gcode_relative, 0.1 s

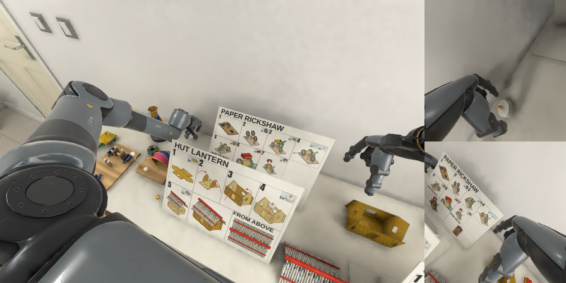R 498 -169 329, -20 -5 -98, 95 25 -20, 61, tips 17 -6 124, 28 99 125, 6 44 75, -13 40 67. L 637 440 41, 2 30 -95, -100 9 1, 36, tips 16 -11 123, 27 -83 125, 6 -44 75, -13 -40 66. Base. Head 29 49. Camera 119 37 709, 58 32 -75, 48 -88 0

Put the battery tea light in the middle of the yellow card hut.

T1 G91 G1 X0.0 Y0.0 Z0.0 A0.0 B0.0 C0.0 S61.1
T2 G91 G1 X-0.1 Y-0.2 Z-4.3 A0.0 B0.0 C0.0 S35.8
